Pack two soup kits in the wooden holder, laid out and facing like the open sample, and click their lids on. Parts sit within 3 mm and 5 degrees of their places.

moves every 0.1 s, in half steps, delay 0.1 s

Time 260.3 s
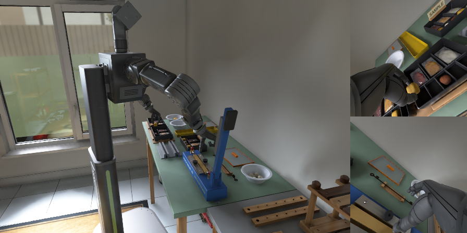C519 R540627500500600500598500517074t513496605i520583606m506583605r491534555l482533550e505541435 L461643639489599497405488471010t512477605i512445605m506463558r492466552l482467547e386555659

L496536494500504500500
L496542494
L497540495
L496532499
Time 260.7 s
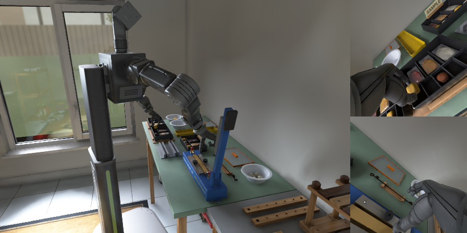C519 R540627500500600500598500517074t513496605i520583606m506583605r491534555l482533550e505541435 L460648638489599497405488473010t512477605i512445605m506463558r492466552l482467547e387558658

L498520499
hold
hold
hold
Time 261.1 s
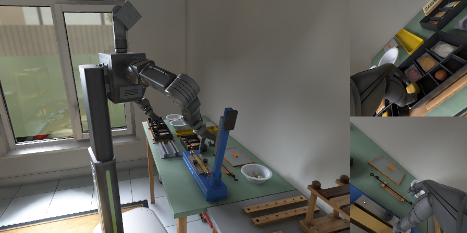C519 R540627500500600500598500517074t513496605i520583606m506583605r491534555l482533550e505541435 L460651638489599497404488473010t512477605i512445605m506463558r492466552l482467547e388560658

hold
Lt500498500i500502500
Lt501500500i500501500
Lt500501500i500499500
Lt500502500i500498500
Lt500502500i500497500
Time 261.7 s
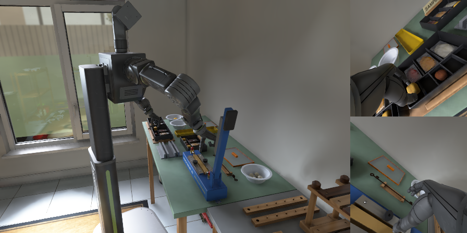C519 R540627500500600500598500517074t513496605i520583606m506583605r491534555l482533550e505541435 L460651638489599497404488473012t513478605i512444606m506463558r492466552l482467547e388560658

Lt500503500i500497500
Lt500502500i500497500m500500501r500500501l500500501
Lm500500502r500500502
hold
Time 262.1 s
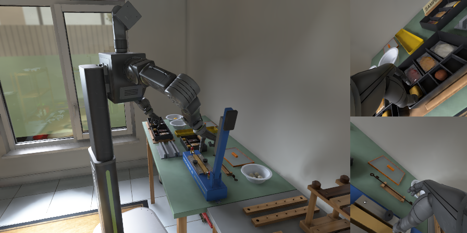C519 R540627500500600500598500517074t513496605i520583606m506583605r491534555l482533550e505541435 L460651638489599497404488473016t512481605i513441606m506463559r492467553l482467548e388560658

Lm500500502l500500502
Lr500500501
Lm500500502
hold
Lr500500501
L498498499
L498488499
L496474505501500498500
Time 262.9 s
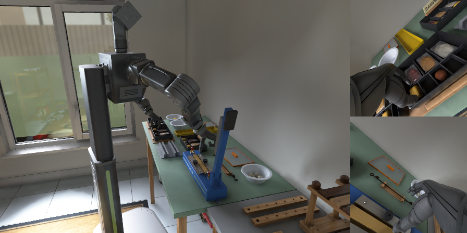C519 R540627500500600500598500517074t513496605i520583606m506583605r491534555l482533550e505541435 L460651638489599497404488473017t512481605i513440606m506463562r492467555l482467550e388560658

L492462516502500494500
L485458533504500489500
L480462546503500484500
L479470550503500484500
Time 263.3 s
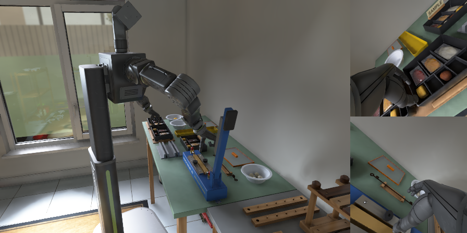C519 R540627500500600500598500517074t513496605i520583606m506583605r491534555l482533550e505541435 L459645641492600498404492473017t512481605i513440606m506463562r492467556l482467550e385556658

L482478542503500486500
L486486529503500491500
L491494516
hold
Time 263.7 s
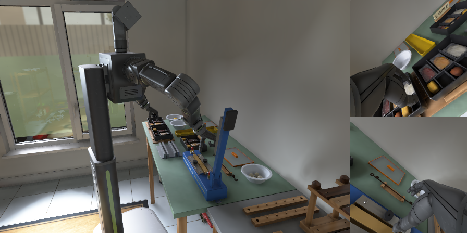C519 R540627500500600500598500517074t513496605i520583606m506583605r491534555l482533550e505541435 L457641648499600500404499473017t512481605i513440606m506463562r492467556l482467550e381549659

hold
hold
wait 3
L503506491499500502500t500494500i500507500
L508510484498498506500
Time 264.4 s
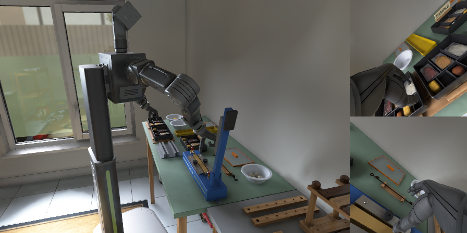C519 R540627500500600500598500517074t513496605i520583606m506583605r491534555l482533550e505541435 L457641648500600500404500472017t512481605i513440606m506463562r492467556l482467550e380548659

L516516472497494509500t500494500i500507500
L519520462496492513500t500497499i500505499
L525526451494490517500t501496499i501506499m500500498r500499498l500500499
L523532451494490517500t500499500i500500499m499500500r499500500l501500500
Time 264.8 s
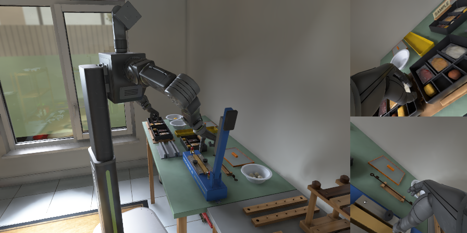C519 R540627500500600500598500517074t513496605i520583606m506583605r491534555l482533550e505541435 L459643644495600498405494470006t513475604i513448605m506463562r492467556l482467550e383552659

L520540460496494513500i500499500
L510544476497496508500m500500501r500500501l500500501
L504538489
L499530496
